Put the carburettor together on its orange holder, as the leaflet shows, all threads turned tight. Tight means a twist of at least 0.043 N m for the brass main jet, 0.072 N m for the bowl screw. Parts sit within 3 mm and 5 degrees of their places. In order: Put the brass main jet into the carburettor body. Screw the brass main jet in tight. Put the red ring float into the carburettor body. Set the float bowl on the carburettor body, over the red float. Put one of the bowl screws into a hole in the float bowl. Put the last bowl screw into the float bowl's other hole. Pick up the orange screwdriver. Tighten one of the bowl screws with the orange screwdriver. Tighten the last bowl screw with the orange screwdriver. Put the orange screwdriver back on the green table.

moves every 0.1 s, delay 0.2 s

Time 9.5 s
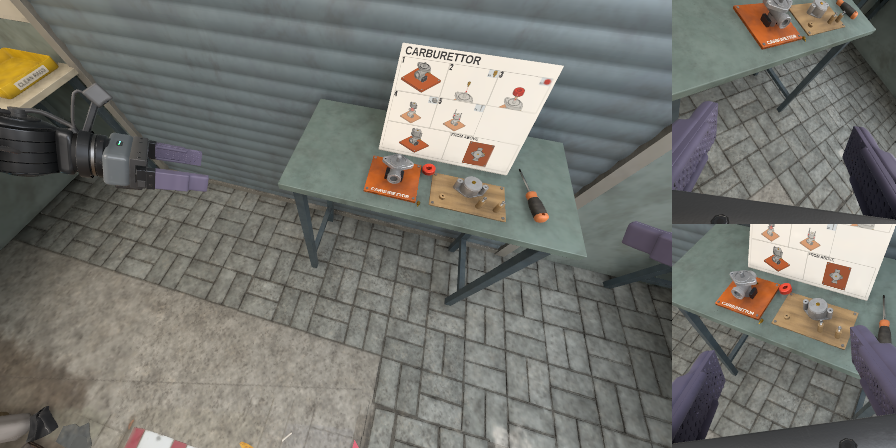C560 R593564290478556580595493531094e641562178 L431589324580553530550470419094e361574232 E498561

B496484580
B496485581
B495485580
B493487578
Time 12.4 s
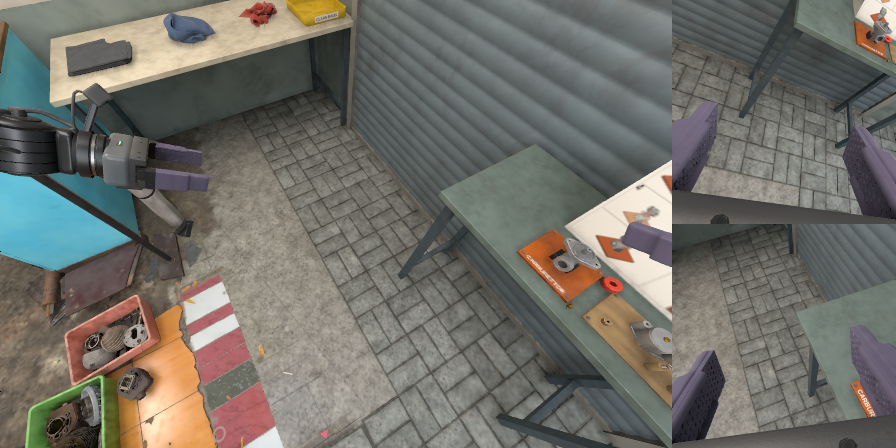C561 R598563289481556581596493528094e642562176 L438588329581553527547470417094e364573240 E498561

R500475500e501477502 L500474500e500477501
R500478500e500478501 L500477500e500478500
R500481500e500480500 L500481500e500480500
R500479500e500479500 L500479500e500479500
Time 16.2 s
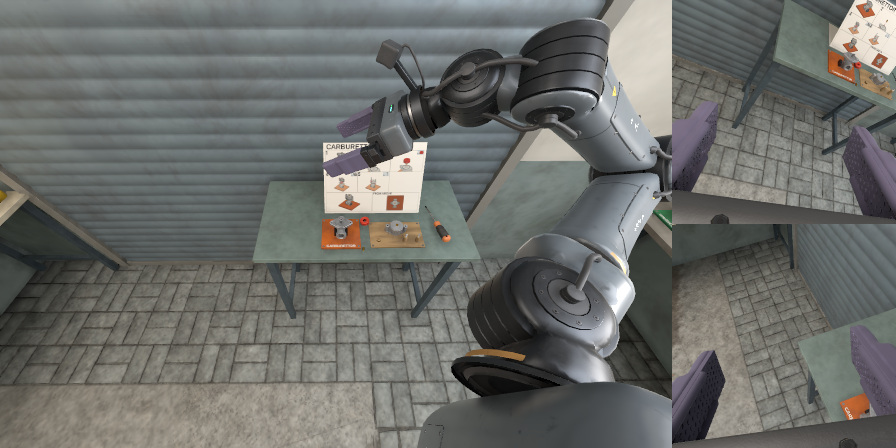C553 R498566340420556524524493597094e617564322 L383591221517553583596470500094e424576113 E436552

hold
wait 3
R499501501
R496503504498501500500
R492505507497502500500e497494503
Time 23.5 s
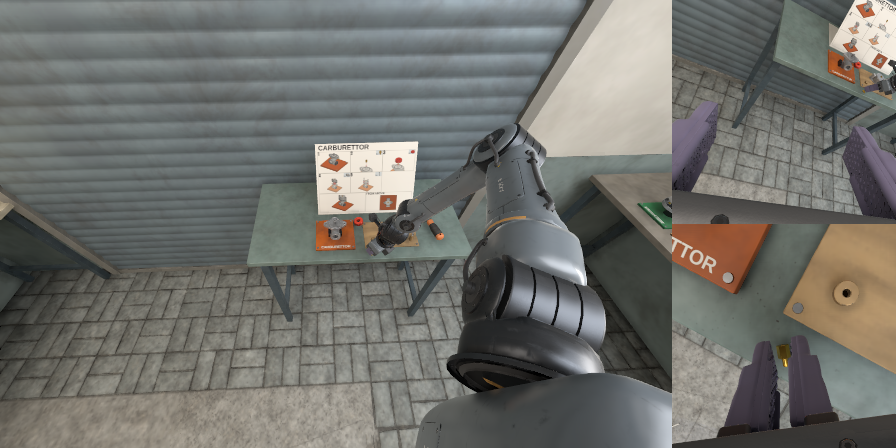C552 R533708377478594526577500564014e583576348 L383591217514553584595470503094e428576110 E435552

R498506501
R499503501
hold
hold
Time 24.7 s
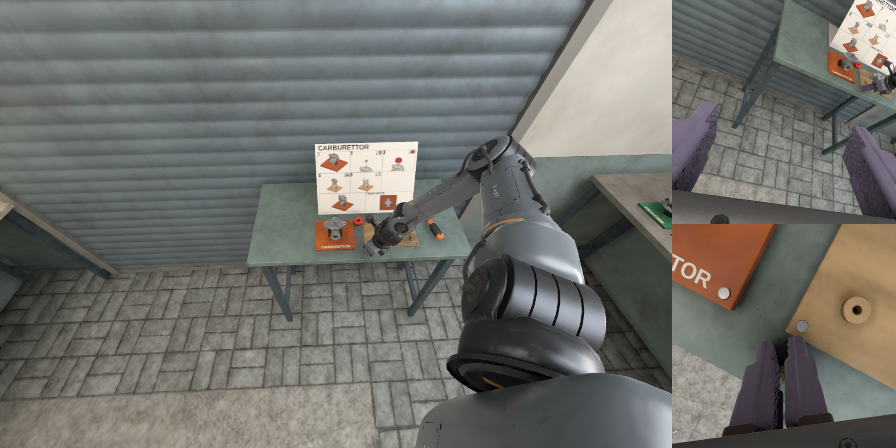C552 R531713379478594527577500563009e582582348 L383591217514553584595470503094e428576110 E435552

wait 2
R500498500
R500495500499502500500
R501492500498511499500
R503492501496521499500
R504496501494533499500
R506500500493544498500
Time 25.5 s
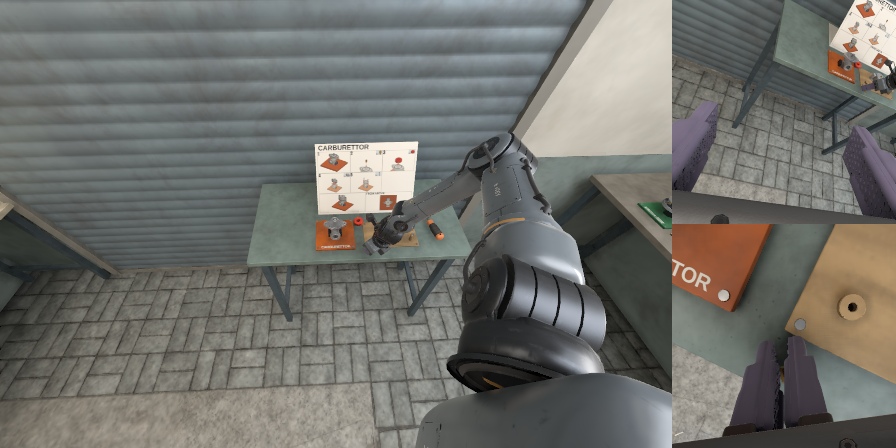C552 R531710379482595527584501554009e582580348 L383591217514553584595470503094e428576110 E435552

R507501498494550498500
R508501497497551497500
R507500496500551496500
R506500495502551496500
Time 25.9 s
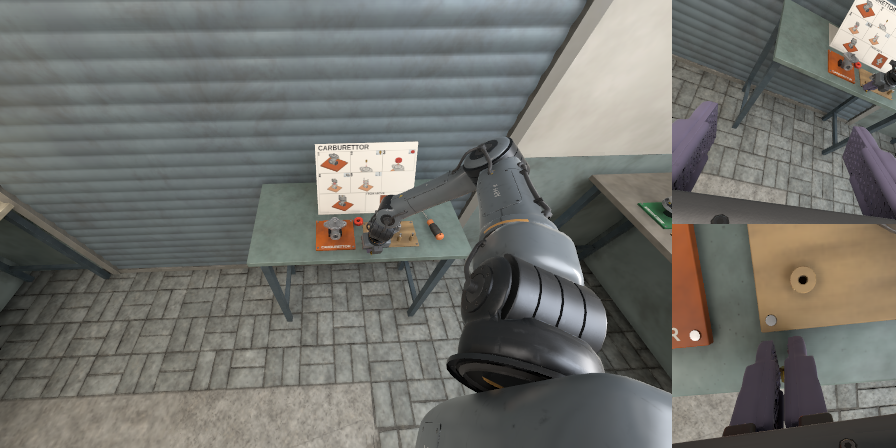C552 R534710378501597524599501490009e579586348 L383591217514553584595470503094e428576110 E435552

R505501494505548496500
R505502494506542496500e483522498
R503504495505529497500
R501505497503516498500
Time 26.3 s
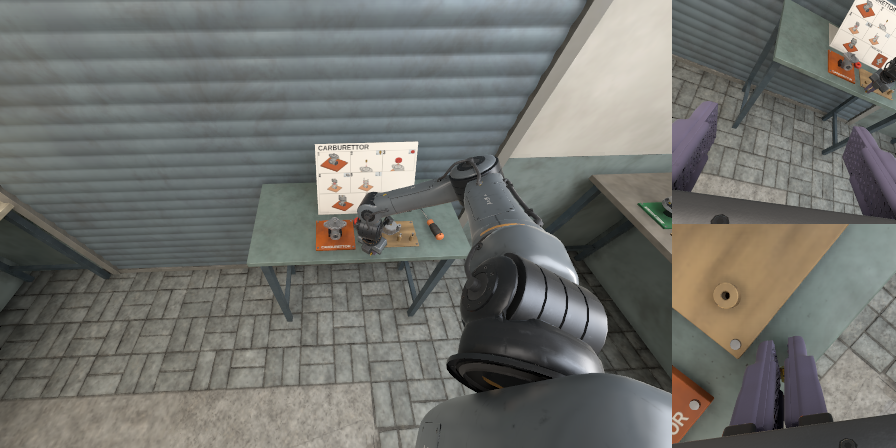C552 R536710376523595519567499426009e573596348 L383591217514553584595470503094e428576110 E435552

R501506498501507499500
R500504500500502499505
R500502501
R500501500500500500500
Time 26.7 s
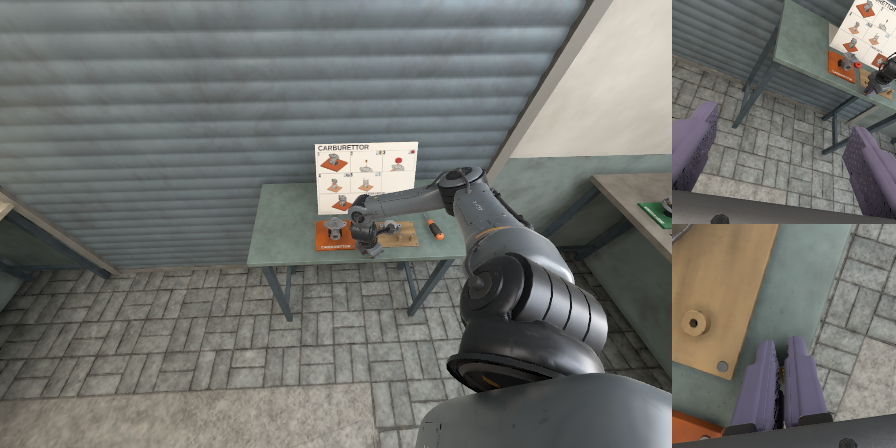C552 R537712375530594517549500413009e570600347 L383591217514553584595470503094e428576110 E435552

hold
hold
hold
hold
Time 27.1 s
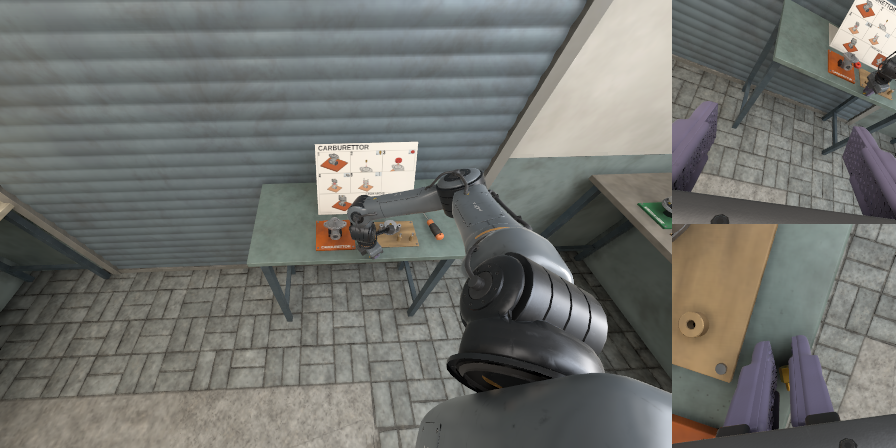C552 R537713375530594517549500413014e570600347 L383591217514553584595470503094e428576110 E435552

hold
R500496500499498500500
R500492500498494501500
R499490500493484503500
R499491500488473505500
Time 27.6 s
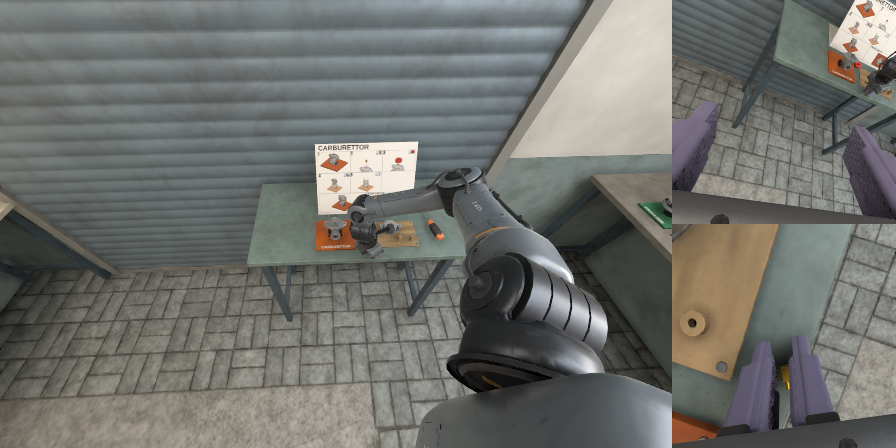C552 R537711375529594516552499415014e571598347 L383591217514553584595470503094e428576110 E435552

R499493500486462507500
R499495499485455510500
R499495500486452512500
R499495501489451513500
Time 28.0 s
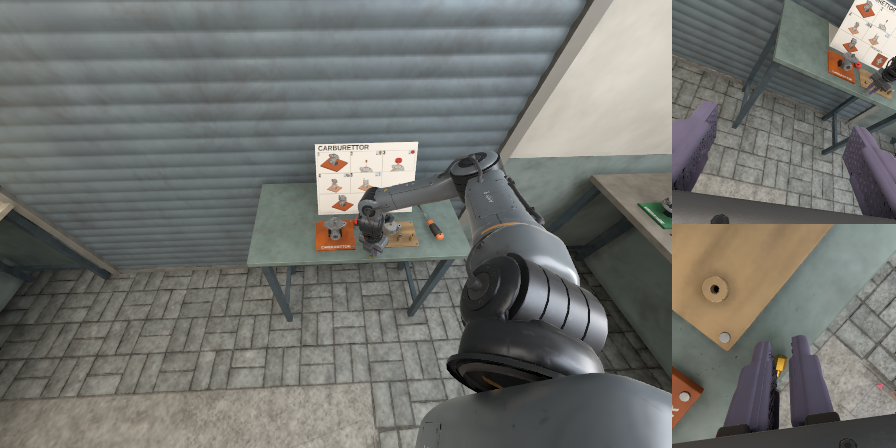C552 R536708375512599508589493455014e578587349 L383591217514553584595470503094e428576110 E435552

R500497500492451514500
R500498500494451516500
R501499501497452518500
R501499502500452520500
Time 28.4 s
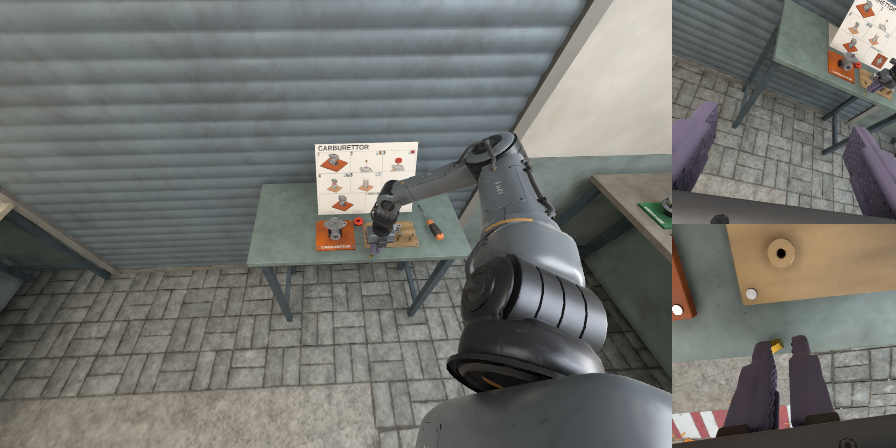C552 R536706375492600496598509518014e581580349 L383591217514553584595470503094e428576110 E435552

R501499501503452521500
R500500501506454523500
R500501501509455524500
R500502500511456526500
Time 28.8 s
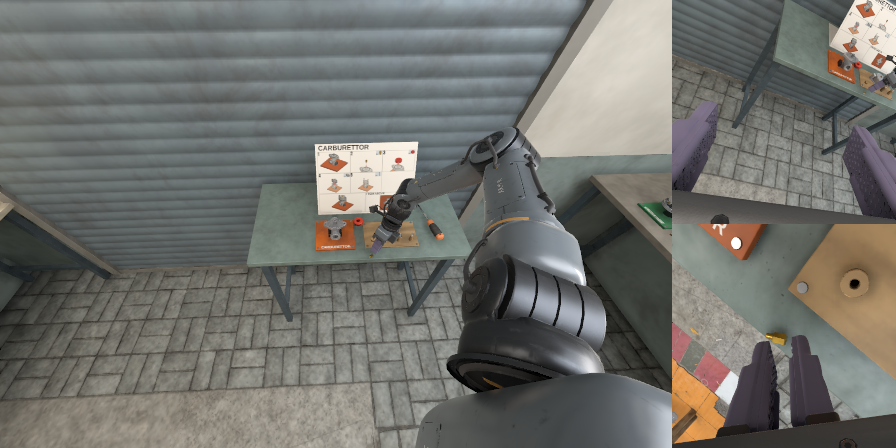C552 R537706375466592482546533582014e583578348 L383591217514553584595470503094e428576110 E435552

R499502500513458527500
R499502500515461527500
R499502499514468524500
R500502499511476519500
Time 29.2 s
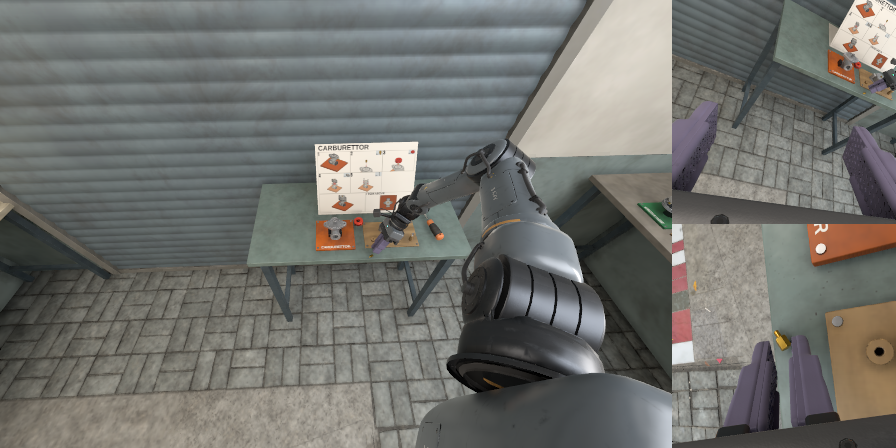C552 R536707376447580471476518595014e583586347 L383591217514553584595470503094e428576110 E435552

R500501500507486512500
R499501500503494505500
R500501500501498501500
hold
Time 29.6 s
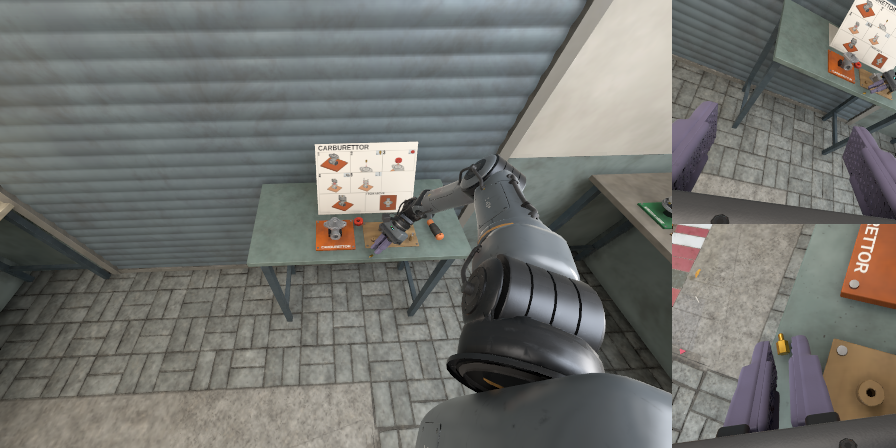C552 R536707375440572466452501588014e582591346 L383591217514553584595470503094e428576110 E435552

R500500500
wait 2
R498501499
R496503497500499500500
R493506494500498501500
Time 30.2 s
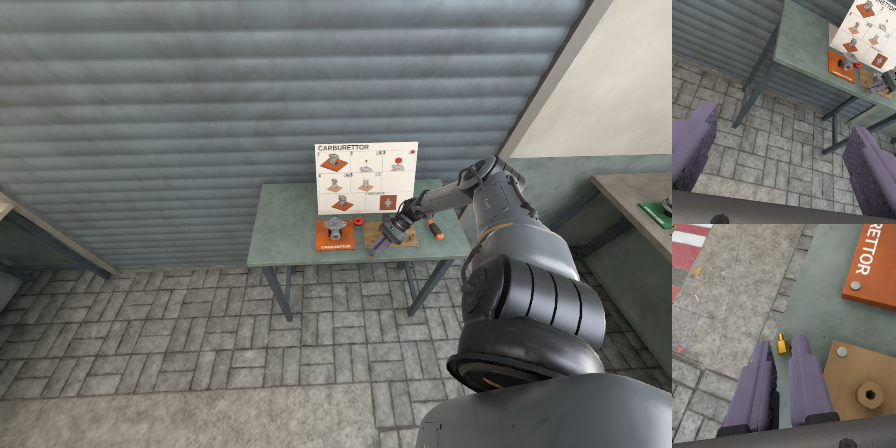C552 R536707375440572466451500587014e582592346 L383591217514553584595470503094e428576110 E435552

R491507493500498501500
R493508494
R496507497
R498505499
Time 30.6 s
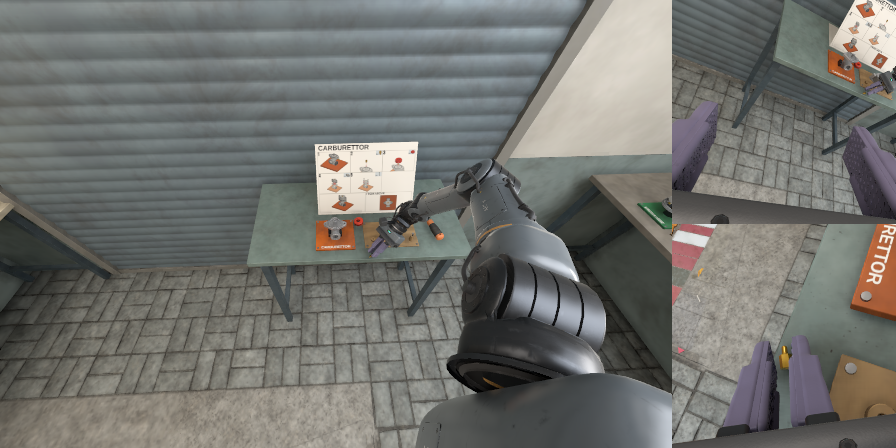C552 R533710373440572465449500586014e581594346 L383591217514553584595470503094e428576110 E435552

R499503499
hold
R499502500500500500493
hold
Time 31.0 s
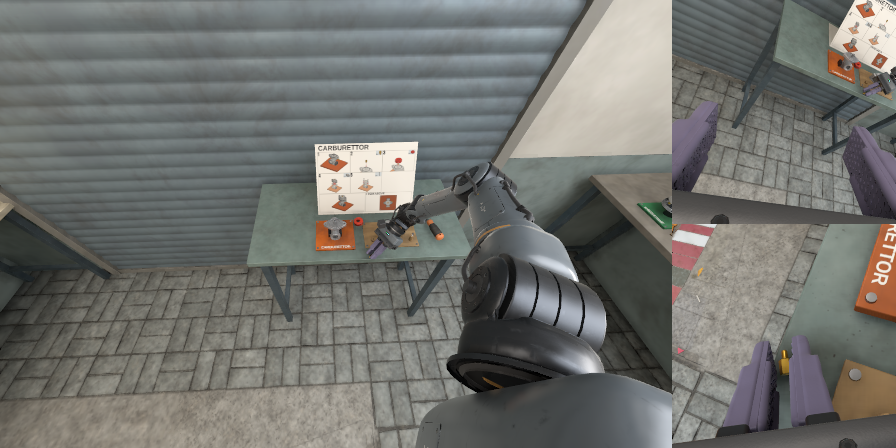C552 R532712372440572464449500586014e580596345 L383591217514553584595470503094e428576110 E435552

hold
hold
hold
hold
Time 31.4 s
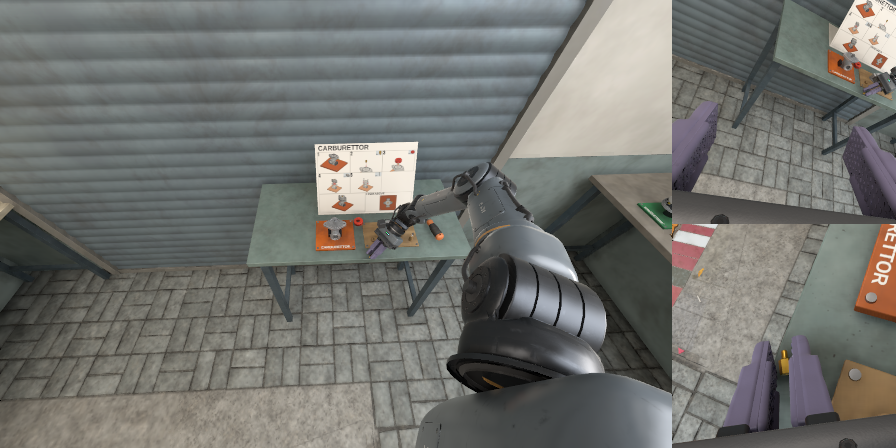C552 R532712372440571464449500586011e580596345 L383591217514553584595470503094e428576110 E435552

hold
R499502499501500499497
R499502499501500499497
R499501499500500500497
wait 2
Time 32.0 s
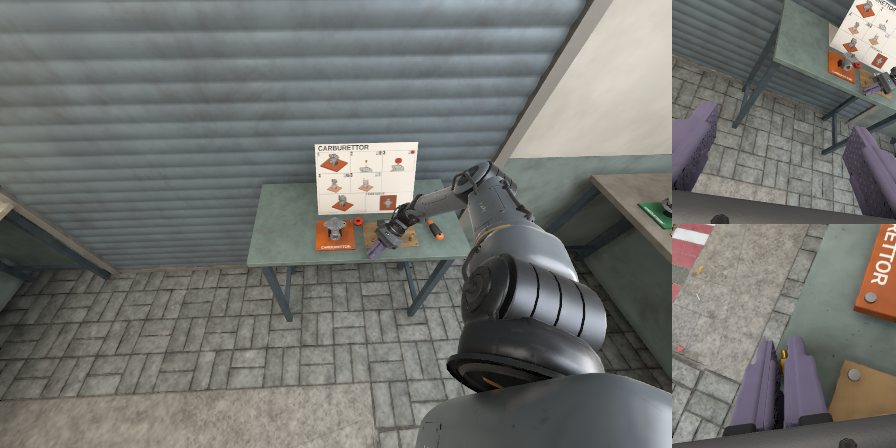C552 R532712372440572464449500586009e580596345 L383591217514553584595470503094e428576110 E435552

R500497499
R499491500499502499500
R497485502497508497500
R496482504493516493500
R494483505487528489500
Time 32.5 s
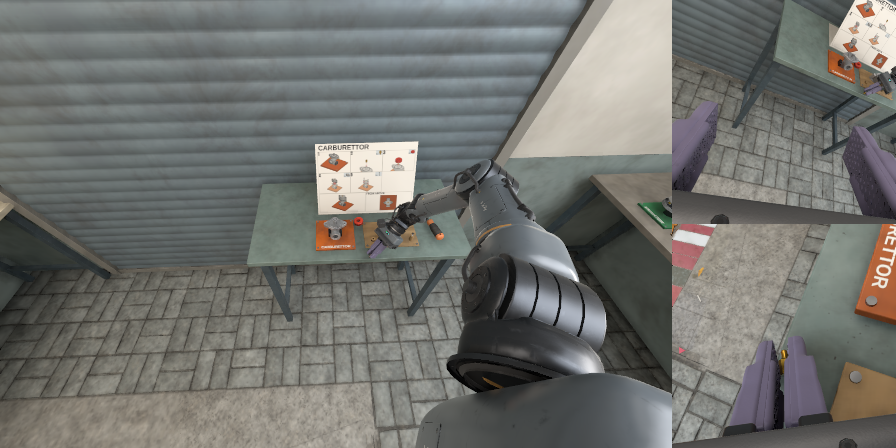C552 R532709373440572465451502587009e582591346 L383591217514553584595470503094e428576110 E435552

R490486508483537486500
R489488508481542486500
R488488508481544487500
R489489508481546489500
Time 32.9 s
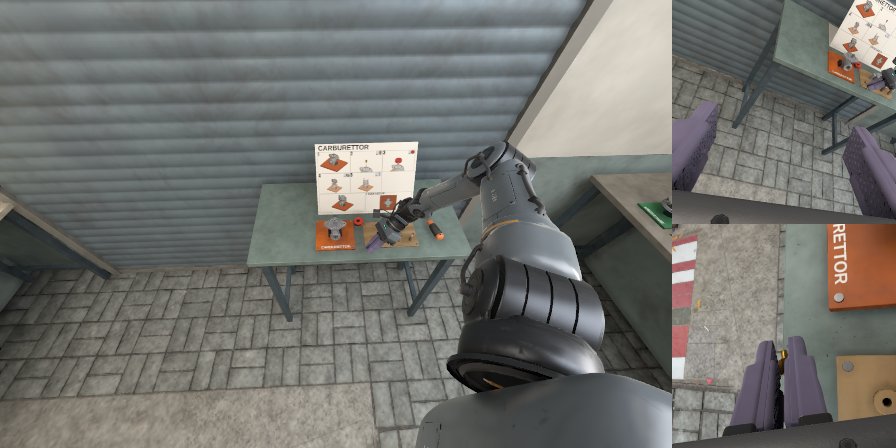C552 R528702375440577477497526596009e584581347 L383591217514553584595470503094e428576110 E435552

R489489509481547492500
R489490509481547494500
R488491510481547496500
R487491510482548499500
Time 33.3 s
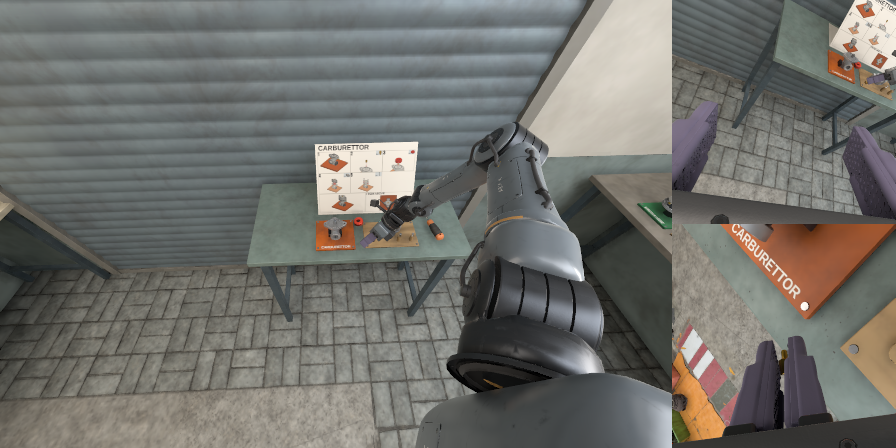C552 R524698378442581494555545571009e584574348 L383591217514553584595470503094e428576110 E435552

R487492509483548501500
R487493510483547503500
R486493510483548505500
R486492510484548507500
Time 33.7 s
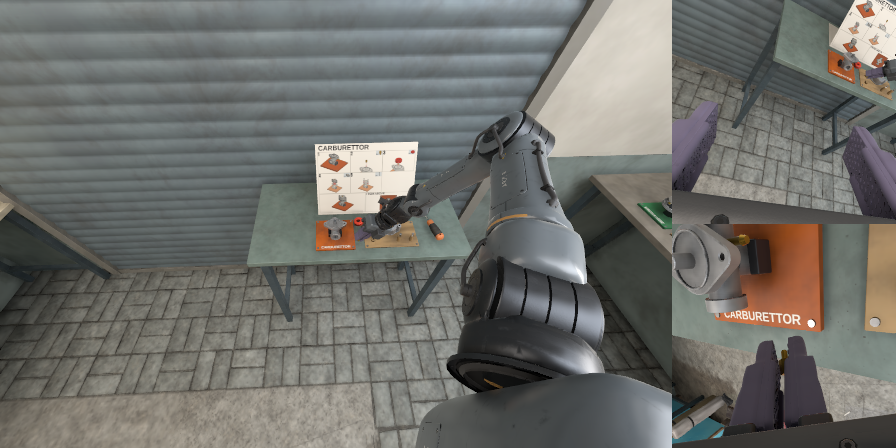C552 R519694383446583512584554504009e583569348 L383591217514553584595470503094e428576110 E435552

R487492510485548510500
R487492510486548512500
R487492509487547514500
R487492510487546516500
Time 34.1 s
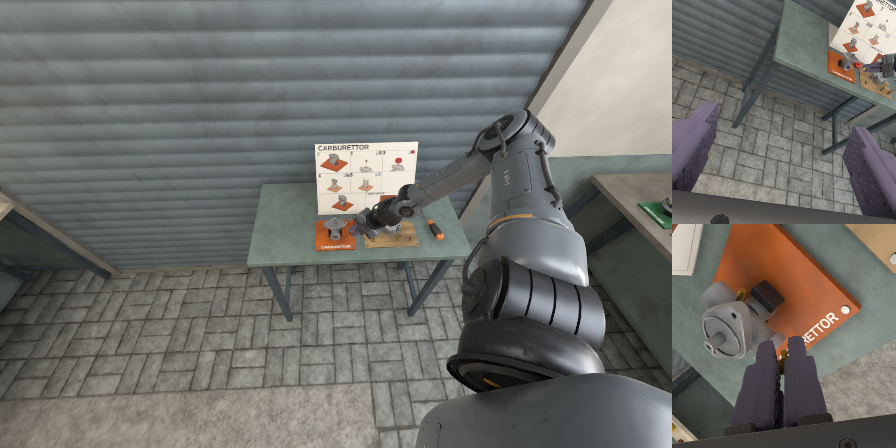C552 R512690388453582532547554430009e583570349 L383591217514553584595470503094e428576110 E435552

R487493510488546518500
R486495510490545520500
R486497509491544522500
R486499509492543524500
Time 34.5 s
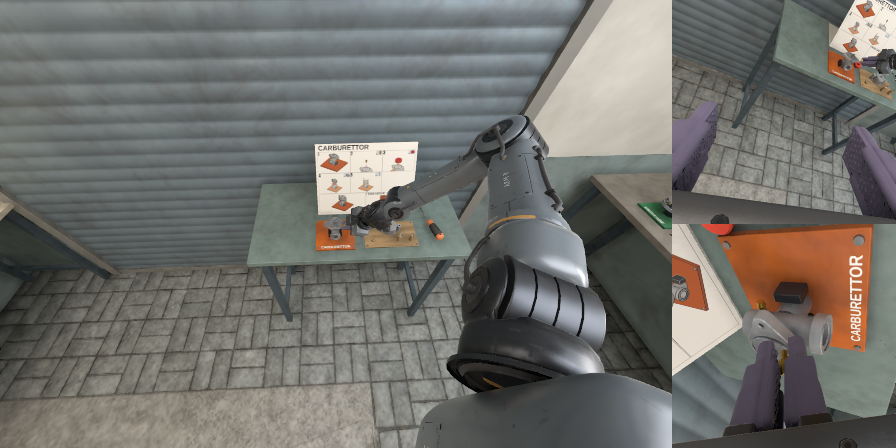C552 R506687393461578549476542413009e582574349 L383591217514553584595470503094e428576110 E435552

R486498510493541524500
R489499508494535522500
R491499506496527518500
R496500503498516511500
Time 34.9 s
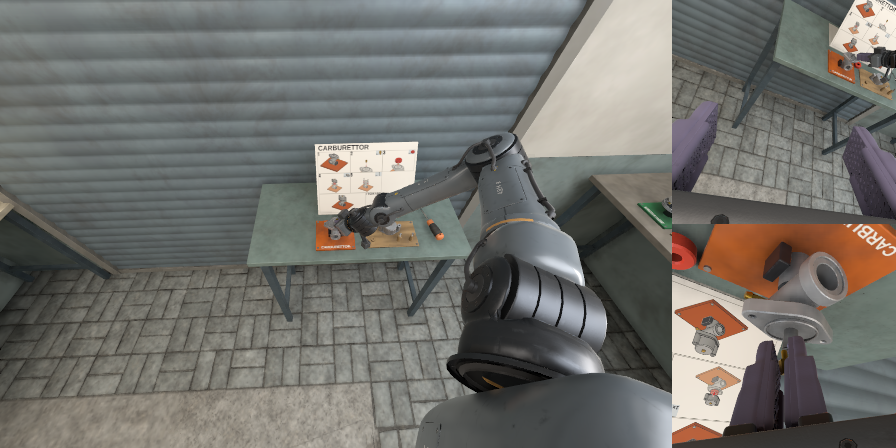C552 R500686397469572563418513444009e580584349 L383591217514553584595470503094e428576110 E435552

R498500502500506505500
R500500501500502501500
hold
hold
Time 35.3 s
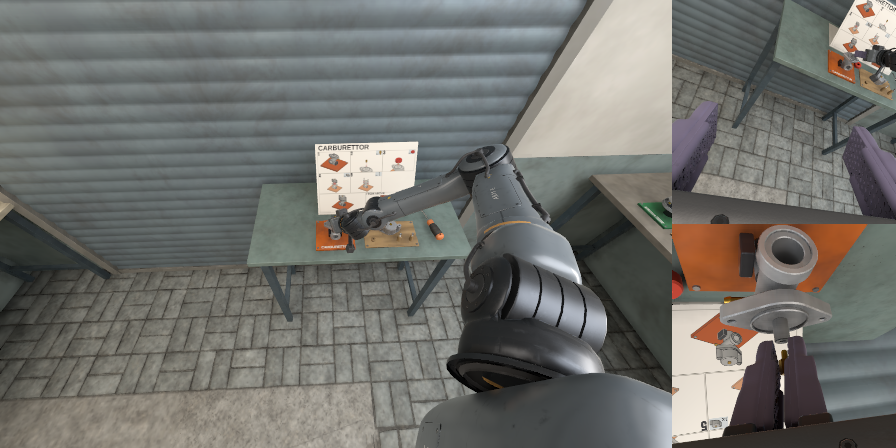C552 R499686398473569567407500462009e579587348 L383591217514553584595470503094e428576110 E435552

hold
R500501500
R499502500e498499501
R499504500
R500505501
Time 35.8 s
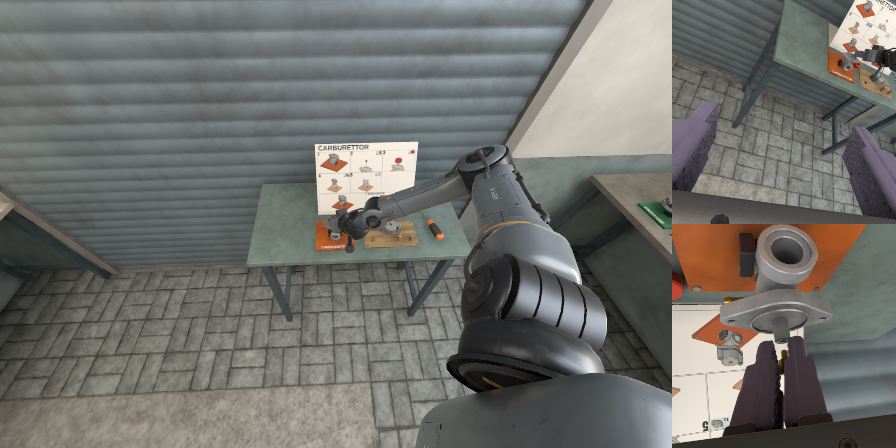C552 R499686398473569567407500463009e579587348 L383591217514553584595470503094e428576110 E435552

R501506500
R500505499
R499503499
R500502500
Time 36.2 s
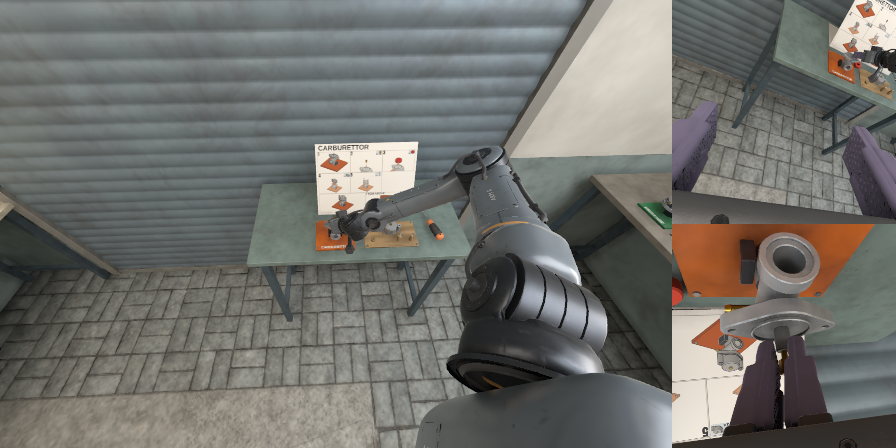C552 R499688398473569567407500463009e578588348 L383591217514553584595470503094e428576110 E435552

hold
hold
R500502500500500500511
hold
hold
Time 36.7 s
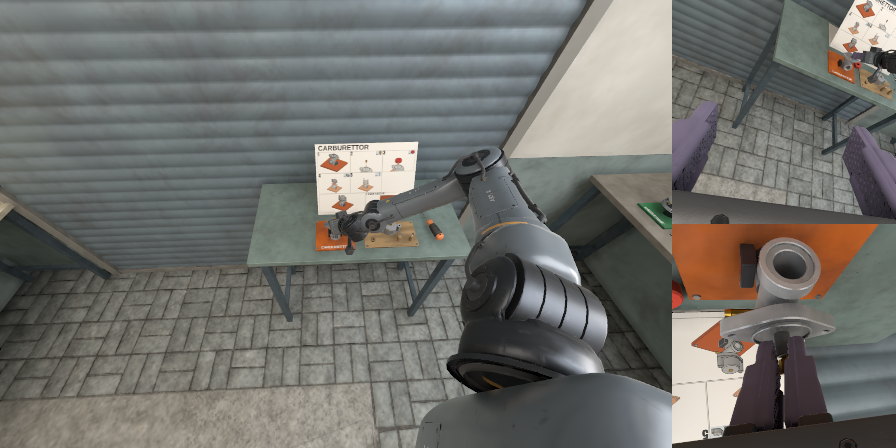C552 R499689398473569567407500463009e578589348 L383591217514553584595470503094e428576110 E435552

hold
hold
hold
R499499501498498497500
